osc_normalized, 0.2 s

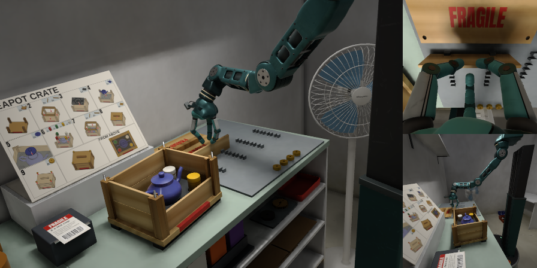R 585 104 88, 0 0 -100, -26 -97 0, 26, tips 0 -21 153, 19 11 153, -19 11 152. Base. Camera -505 752 619, 81 -46 -37, -53 -84 -11

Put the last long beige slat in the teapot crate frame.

[-0.006, 0.006, -0.106, 0.000, 0.000, 0.000, 0.64, 0.000, 0.000, 0.000, 0.000, 0.000, 0.000, 0.000, 0.000, 0.000, 0.000, 0.000, 0.000]
